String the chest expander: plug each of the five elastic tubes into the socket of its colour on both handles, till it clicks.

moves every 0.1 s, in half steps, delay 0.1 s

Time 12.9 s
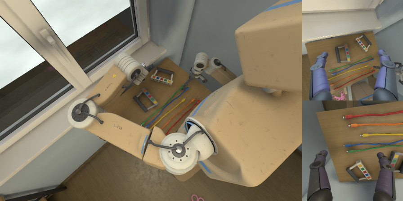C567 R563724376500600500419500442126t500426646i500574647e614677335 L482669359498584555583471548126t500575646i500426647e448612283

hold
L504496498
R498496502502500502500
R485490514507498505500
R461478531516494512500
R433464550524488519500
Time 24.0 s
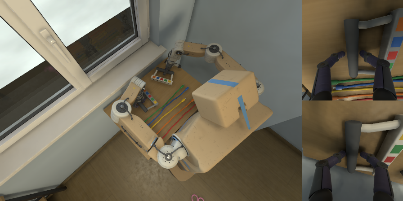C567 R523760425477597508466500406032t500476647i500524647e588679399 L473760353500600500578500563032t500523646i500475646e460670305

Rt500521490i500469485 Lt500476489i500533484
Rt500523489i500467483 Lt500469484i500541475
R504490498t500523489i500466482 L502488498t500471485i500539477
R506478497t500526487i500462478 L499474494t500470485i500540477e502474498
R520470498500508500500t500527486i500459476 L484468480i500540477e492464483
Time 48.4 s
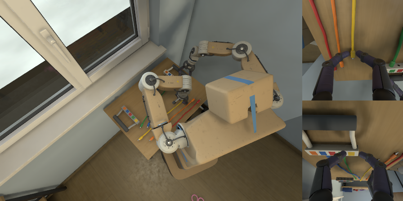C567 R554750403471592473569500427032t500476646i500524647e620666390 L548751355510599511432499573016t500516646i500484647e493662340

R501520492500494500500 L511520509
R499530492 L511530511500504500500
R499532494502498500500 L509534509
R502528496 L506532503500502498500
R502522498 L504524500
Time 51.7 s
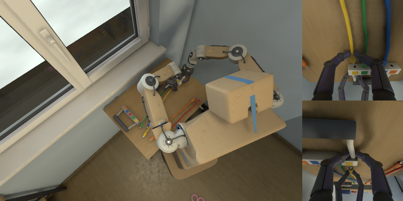C567 R554760402472592473571500429014t500485646i500515647e617671390 L534758384511599510429501571005t500510645i500489646e492668341

Rt500501499 Lt500479489i500532482
Lt500481490i500530483
hold
L502498502
Rt500501500i500499500 L505496511
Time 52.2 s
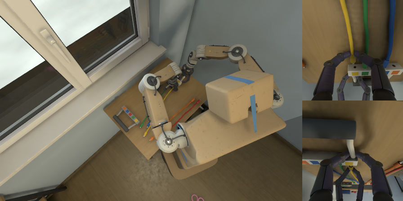C567 R554760402472592472571500429013t500485646i500515646e617671390 L535759385510599510429500571005t500511645i500489646e493668341

L508496515
R500498496 L512496515
R497496492 L514498515
R493496489i500499500 L516498514
R490496485t500501500 L516498514
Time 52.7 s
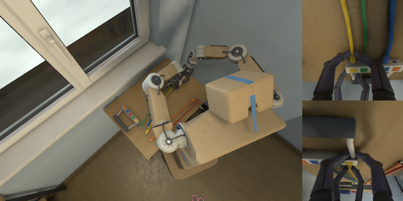C567 R554760402472592473571500429013t500485646i500515647e617671390 L537759389510599510429500571005t500511645i500489646e498669342

R486496480 L520496516t500476487i500535478
R483496478 L522496518t500472483i500540472
R479496474 L524494519t500469480i500545466
L524492517t500465476i500548460
R481496474 L522494514t500463472i500551453
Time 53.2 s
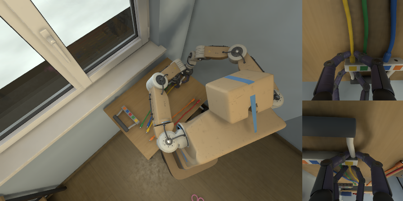C567 R553760402473593475569500428013t500485646i500515647e617671390 L539759391509599509429500571005t500510645i500489646e503670343

Lt500461470i500553450
hold
hold
R492498485t500493500i500506500 L510496499t500464474i500550456
R502498496t500492500i500508500 L499496490t500479488i500534479
R504498500t500491501i500509501 L495498489t500499499i500507497
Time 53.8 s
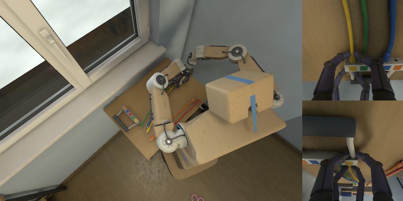C567 R553760402473593474570500428013t500485646i500515646e617671390 L539759391509599509429500571005t500510645i500489646e502670343

R504496502t500492501i500506501 L493494489t500506501i500495501
R502484498t500499500i500501500 L495484491t500507501i500494501
R502466498t500502500 L497468494t500506501i500493501
R502444496 L500446496t500502501i500497501
R502426498i500499500 L500428498
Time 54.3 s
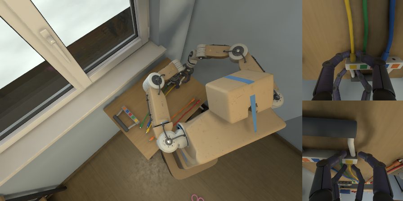C567 R554757402472592473571500429029t500477646i500522647e618669390 L538756390510599511429500571016t500517646i500484646e499668342

R502434496 L500436496i500501500
R500454496 L500456496t500499500
R500478496 L500478498
hold
hold
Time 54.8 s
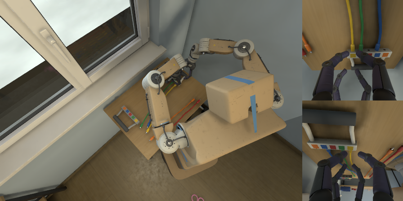C567 R554744402472592473571501429026t500478646i500521647e619661389 L538744390510599511429500571016t500517646i500484647e498660341

hold
B502504496
B507513487
R500498498 B512522478
B512522477
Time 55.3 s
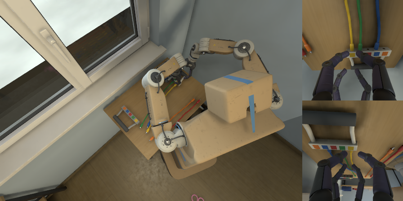C567 R553744403471592473569501428026t500478646i500521647e618661389 L537743391510599510431500573016t500517646i500484647e497660342

B507513486
hold
hold
hold
hold
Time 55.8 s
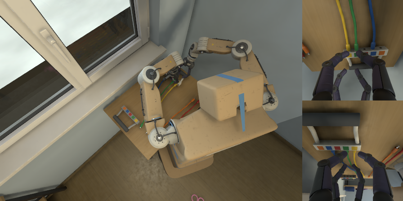C567 R552744405470592474566501425026t500478646i500521647e616661388 L535743393511599510434500575016t500517646i500484647e492660347

hold
hold
hold
R491500507506500503500t500497500i500502500 L512500482
R476504521513500507500 L524504465500500498500
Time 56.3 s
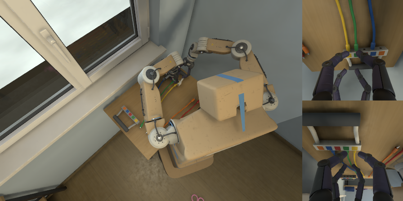C567 R551744405470592475566501425026t500478646i500521647e616661388 L535744393511599510434500575016t500517646i500484647e492660347

R454512540521498510500t500498500 L543510439499500494500
R434518560532498514500 L561514416501500492500
R423520569536500518500 L571518401501500490500
R427518567536500518500 L575518399499500490500
R445514551530500513500 L575518401499500490500
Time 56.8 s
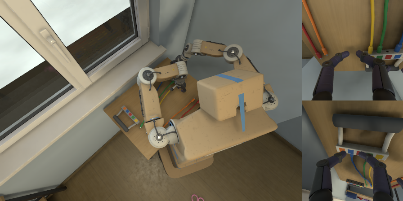C567 R536748419460592495566525429031t500476646i500523647e608666386 L549748374517598510434503575016t500517646i500484647e490663347

R465508532521500510500 L570516407499502492500e529516509
R484502516 L552510430499502494500
L535506454500500496500
L517502476
L505500491498500498500
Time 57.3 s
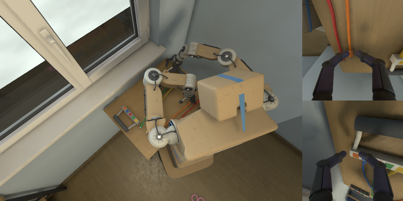C567 R529750426455589506565537433031t500476646i500523647e602672384 L563751356522597511434507575016t500517646i500484647e497667349

hold
hold
hold
hold
R502508496 L510508503502498500500
R502522496 L519520508
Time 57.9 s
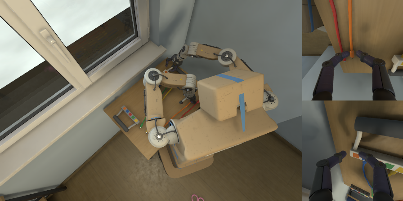C567 R529750426455589506564537433031t500476646i500523647e602672384 L564751356523597509435508575016t500517646i500484647e497668349

R502530496 L523530509500498500500
R502532496 L521534508500498500500
R502526496 L510530503
R502522496 L504524498
R502510496 L500512498
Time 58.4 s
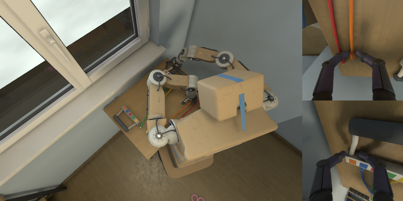C567 R529758426455589506564537433031t500476646i500523647e601677384 L568759358522597510433508574016t500517646i500484647e503674350

R502502496
hold
Ri500502501
Rt500506500i500496501 Lt500496500i500505500
hold
Rt500506500i500495500 Lt500495500i500505500
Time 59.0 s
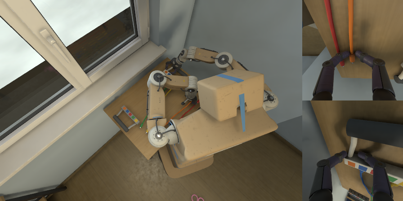C567 R529760426455589506564537433025t500479646i500520647e601678383 L568761358522597511433507574012t500514646i500486647e503675350

L502500496t500496501i500506500
Rt500511496i500485494 Lt500499500i500502499
Rt500522489i500469483 Lt500483492i500527486
Rt500529483i500461474 Lt500467478i500547464
Rt500522488i500470482 Lt500459467i500555445
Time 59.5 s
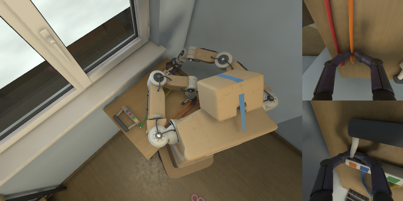C567 R529760426455589506564537433007t500487644i500511644e601678383 L568761358522597511433507574005t500511646i500489647e503675350

Rt500519491i500474486 L502496498
Rt500520490i500472484 L500482498t500460468i500554446
Rt500521490 L496464500t500461471i500553450
L481450512t500466476i500549459
Rt500520490 L463446528t500470481i500544467
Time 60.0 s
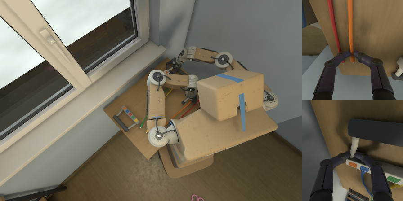C567 R529760426455589506564537433007t500487644i500510644e601678383 L568756359523597511433507574004t500510645i500489647e502673350

Rt500519490i500473485 L437464548502498502500t500475486i500538476
Rt500518491i500474486 L415484564t500479489i500533481
Rt500517492i500475487 L406496571502498504500
Ri500476488 L404496574504498504500e442494485
L406498573e450490484
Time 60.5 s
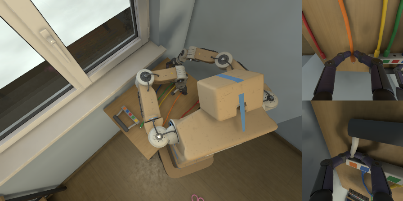C567 R529760426455589506564537433007t500487644i500511644e601678383 L548750374521597512432505573005t500510646i500489647e487668347

Rt500516492i500477488 L404498574504498504500
Rt500515493i500478489 L406496573
Ri500479490 L404494576504498504500
Rt500514494i500480491 L406498571
L409500569504498504500
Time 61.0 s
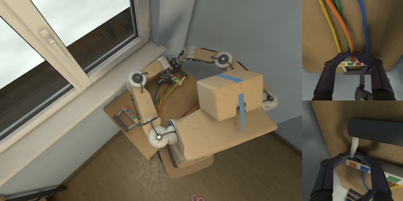C567 R529760426455589507564537433007t500487645i500511644e601678384 L522750394519597515431502573005t500510646i500489647e477666344

Rt500513494i500481491 L430516556t500476487i500536478
Rt500512495i500483492 L458534541t500472484i500541472
Rt500511495i500485493 L489536527t500469480i500545466
Rt500510496i500487494 L508528515t500465476i500549459
Rt500509496i500488495 L511514507
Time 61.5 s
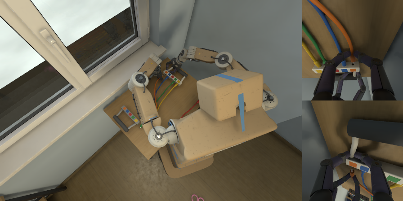C567 R529760426455589507564537433008t500486645i500510644e601678384 L510757407518597516431501572004t500510645i500489647e479671345

Lt500470481i500544468
Ri500489495 L504498498502500502500t500476486i500537476
Rt500509496 Lt500480490i500531483
Lt500484493i500525487
Lt500488495i500519491
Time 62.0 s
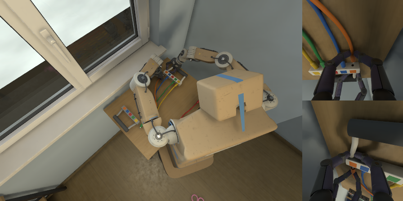C567 R529760426455589506564537433008t500486645i500511645e601678384 L511759408517597517431499572005t500510646i500489647e481672346

Ri500488495 Lt500493497i500513495
Rt500510496i500487494 Lt500494498i500510496
R504500496
hold
Ri500487495
R504498498t500511496
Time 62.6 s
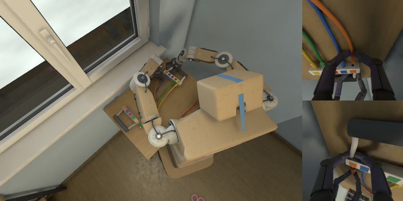C567 R529760426455589506564537433008t500486645i500511644e601678384 L511758408517597517431499572005t500511646i500489647e481672346

hold
L506496499
Rt500509496i500488495 L514494502
R504500496t500508497i500490496 L519494506
R501500494t500507498i500491497 L517496510
R499498492t500506498i500492497 L518498512
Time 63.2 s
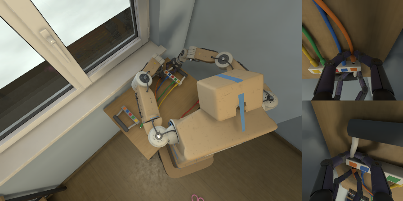C567 R529760426455589507564537433008t500486645i500511645e601678384 L513758409517597517431500572005t500511646i500489647e483672347

R497498488i500493498 L516500512
R494500487t500505498i500495498 L516500512
R492500485t500504499i500496499 L519498512i500511496
R490500483t500503499i500498500 L519496510t500493497i500512495
Lt500492497i500514495
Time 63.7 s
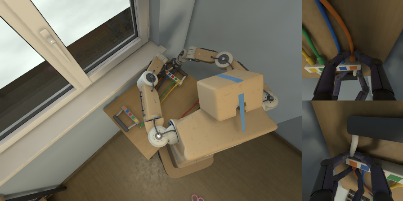C567 R529759426456589508564537433008t500486646i500511645e601678384 L516759412516597516431500572006t500511646i500489647e491674349

L510496503t500494498i500511496
Rt500503499i500499500
hold
R499500490t500502499 L497502492t500496498i500509496
R506500497i500501500 L486504482t500501499i500502498
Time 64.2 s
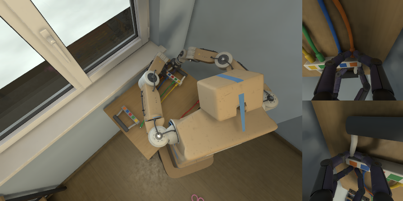C567 R528759425455589507564537433009t500485646i500510645e600678383 L517758413517597517431499572002t500509646i500490647e492674349

R508500501 L483504478t500506500i500496499
Rt500505498i500498499 L488506483t500507501i500493501
Rt500508497i500492497 L497506492498496500500t500507501i500492501
Rt500511496i500486495 L502506496498492500500t500503501i500496501
Rt500513495i500483492 L502504496t500501500
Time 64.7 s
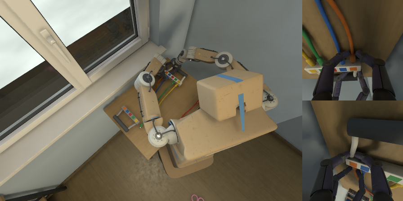C567 R528760425455589506564537433009t500486645i500511645e601678384 L515760411517597517429500571016t500516646i500484646e487674348

Rt500512495i500484493 L502500496500496500500
Rt500510496i500486494
R502500496t500508497i500489496
Rt500507498i500491497
Rt500506498i500493497 L499500494
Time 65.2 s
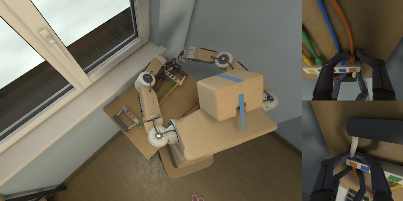C567 R529760425455589507564537433008t500486645i500511645e601678384 L515760410516597517428500569016t500517646i500484647e487675348

Rt500505498i500494498 L497504492
Rt500504499i500495499 L497506490
Rt500503499i500496499
Ri500497499
Rt500502499i500498499 L500500496500502502500
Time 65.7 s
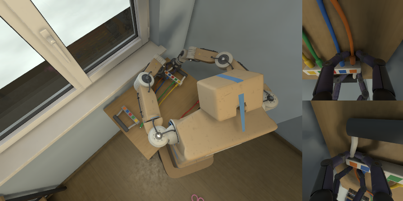C567 R528760425455589506564537433009t500486646i500512645e601678384 L515761410517597517428500569016t500517646i500485647e486675348

Ri500499500
Rt500501500
Rt500504499i500495498 Lt500495500i500505500
Rt500506498i500491497
Rt500505498i500493497 Lt500495500
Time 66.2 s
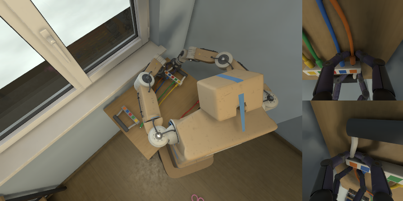C567 R529760425455589506564537433010t500486646i500512645e601678384 L515761410516597517428500570012t500514646i500486647e486675348

Ri500494498 Lt500495500i500505500
Rt500504499i500496499 Lt500495500i500505500
Lt500495500i500506500
Lt500493499i500507499
Rt500503499i500497499 Lt500490496i500514494
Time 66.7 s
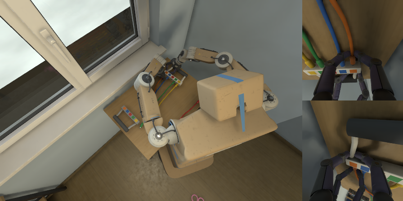C567 R529760425455589507564537433010t500486646i500512646e601678384 L515761410516597517428500570006t500511647i500488648e486675348

Rt500502499i500498499 Lt500472484i500538476
Lt500460469i500553452
Rt500501500i500499500 Lt500457464i500557443
R502498496500498500500t500503499i500496499 L502498498
R499498494500494500500t500506498i500492497 L504494500i500557444
R497498492500494500500 L506490503
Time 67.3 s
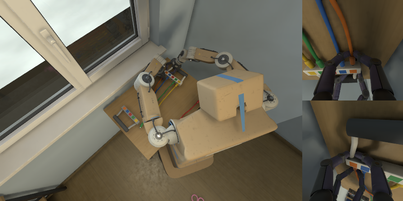C567 R529760425455589506565537433011t500485646i500512646e601678383 L515761410516597517428500570004t500509646i500488647e486675348

R495498489502494500500t500504499i500494498 L511488507t500461470i500554452
R492496483i500495498 L516488512t500458466i500557445
R488496479 L520490516
R485498476t500504499i500496499 L522492518
R483498472496496502500i500498500 L522492516
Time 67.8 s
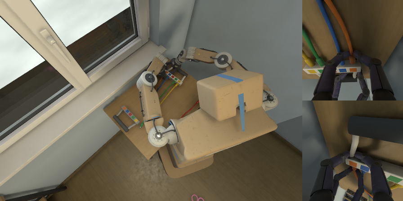C567 R528760426456590507567538436010t500485646i500511645e600678383 L516760411515598516428500569004t500509646i500488647e491675349

R482498468 L521490512
Rt500503499i500499500
hold
R483498472i500500501
Rt500502499i500501500
R489498477t500501499 L513494505t500461470i500554451
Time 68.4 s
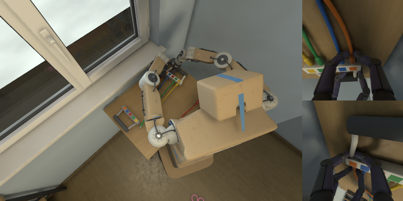C567 R528760426457590507567538436010t500485646i500511645e600678383 L516760412514598515428500569004t500509646i500488647e493675349

R499500488t500500501i500499500 L503496494t500477485i500537476
R503500494t500498500i500502500 L497496490t500499497i500509495
Rt500496500i500505500 L495496491t500507500i500496500
R504490496t500494500i500508501 L497486492t500507500i500495500
R504476496t500495499i500508501 L497468492t500507500i500494500
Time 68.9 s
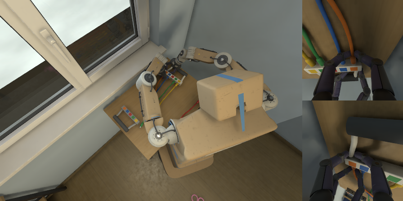C567 R528760425455589505568537436014t500482646i500512645e600678383 L516760411516597517428500570007t500512645i500488646e489674348

R504454498t500498499i500506501 L501444488t500503500i500497500
R504434496t500500499 L508424479t500500501i500499500
R504428496t500501501 L515428470t500499500
R504446496t500501501 L518458464t500499500
R504468498 L514482468
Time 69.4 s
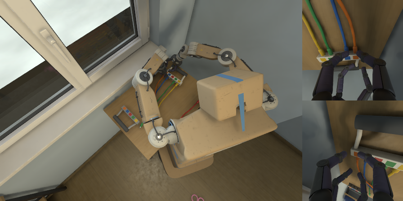C567 R528748425455589505567537436026t500478646i500520646e602670384 L517746407516597518428499569017t500517646i500484646e484665346

R502484498
hold
hold
hold
hold
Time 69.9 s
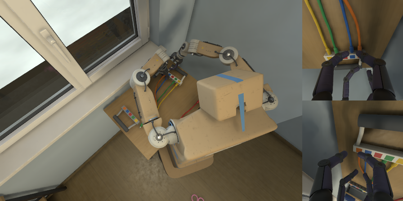C567 R528744425455589505567537436025t500479646i500520646e602668383 L519744404516597517428500570017t500517646i500484646e481664345

hold
L502498496
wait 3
B498496504
B493485515
L504496496 B488471528
B484461536
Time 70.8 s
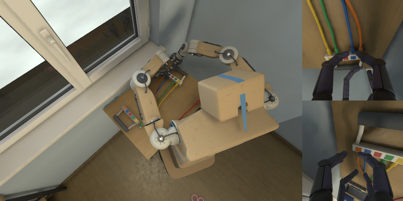C567 R528744423455589503569537438025t500479646i500520646e604667384 L519744401516597517426500567017t500517646i500484646e483664343

B483460538
B485466532
R500500496 B492481519
hold
hold
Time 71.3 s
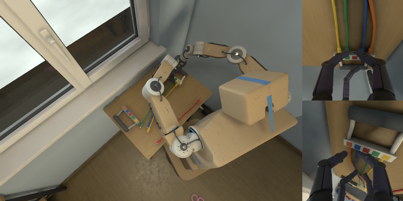C567 R533744417455589499575538446025t500479646i500521646e611668385 L527744394513597519420499559017t500517646i500484646e496664332

hold
hold
hold
hold
hold
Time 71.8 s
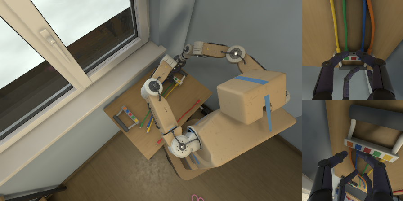C567 R532744417455589499575537446025t500479646i500521646e611667386 L526744394513597519420500559017t500517646i500484646e496664332

hold
hold
R511502495498502498500t500505500i500496501 L513498486
R521510492495506495500 L527500475500502500500
R533520488493510491500 L549504456500504500500
R541526485490512487500t500508497i500489496 L568508440500506500500
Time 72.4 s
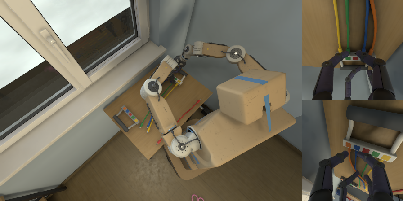C567 R534745417456590498575535444020t500482646i500518647e612668386 L528744392514597519420500560017t500517646i500484646e495664331

R537522488491510489500t500500499i500499500 L580510430500508500500
R527514491493508493500t500499500 L584510428500508500500
R515506492 L590512423500508498500
L586510426498508498500
R502498498500500498500 L588510423498508500500e541506519
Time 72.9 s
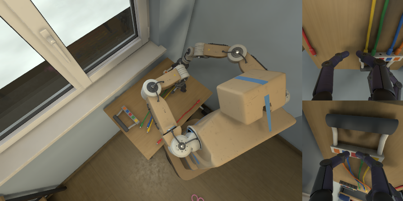C567 R541751414463593495572526436015t500484646i500515647e615668388 L548747375515597519424499565017t500517646i500484646e496666332

L586512424500508500500e551506520
L580510428500508500500e548504519
L577510433500508498500
L559508449
L537500470498502500500e531492506
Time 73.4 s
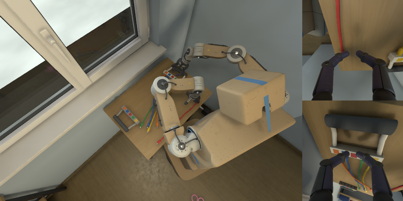C567 R542751414464593495573525436016t500484646i500516647e614669387 L570751356516597518429499570017t500517646i500484646e509668337

L516500482498502500500e516492502
Le500496500
hold
hold
hold
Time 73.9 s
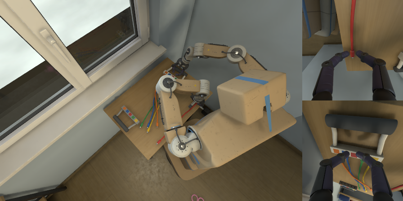C567 R541751414464593495573525436016t500484646i500516647e613669387 L575751352516597517429500571017t500517646i500484646e514667338

hold
hold
hold
R502496498
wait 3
R500508496500498500500t500502499i500496498 L509508505500502500500
R500520496t500507497i500488495 L516520512500504500500
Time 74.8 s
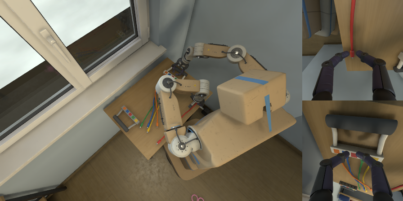C567 R541751415464593495573525436015t500484646i500516647e614668387 L575752352517597517430500571017t500517646i500484646e514667338

R500530496500498502500t500503499i500494498 L518530514
R502530498t500507497i500488495 L515534510502502500500
R502526498t500497502i500506503 L509532505502502500500
R502522496t500496502 L502524500
R502512496 L500512498
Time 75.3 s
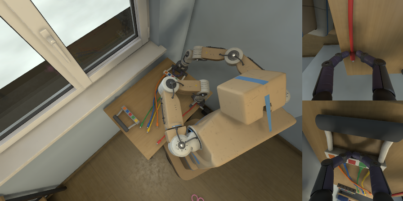C567 R541759414463593494573525437003t500489644i500508644e613674387 L579760355517597516431500573017t500517646i500484646e518673339

R502502498
L500500498
hold
Lt500495500i500504500
hold
Li500504500
